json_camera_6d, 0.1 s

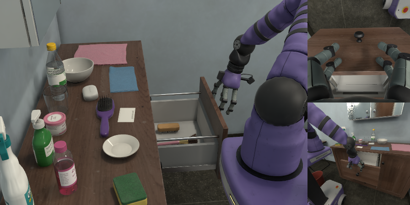R 262 5 1355, -24 84 49, 9 52 -85, 79, tips 18 -48 147, 18 47 146, -18 47 146, -18 -48 146. Camera 888, -1 -85 -52
{"arm": {"position": [0.262, 0.005, 1.355], "rotation": [0.967, 0.159, 0.199, 0.088, 0.523, -0.848], "gripper": 0.079, "thumb": [0.018, -0.048, 0.147], "index": [0.018, 0.047, 0.146], "middle": [-0.018, 0.047, 0.146], "ring": [-0.018, -0.048, 0.146]}}

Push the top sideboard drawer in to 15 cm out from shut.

{"arm": {"position": [0.216, 0.008, 1.352], "rotation": [0.966, 0.160, 0.204, 0.092, 0.522, -0.848], "gripper": 0.079, "thumb": [0.018, -0.048, 0.147], "index": [0.018, 0.048, 0.146], "middle": [-0.018, 0.048, 0.147], "ring": [-0.018, -0.048, 0.147]}}
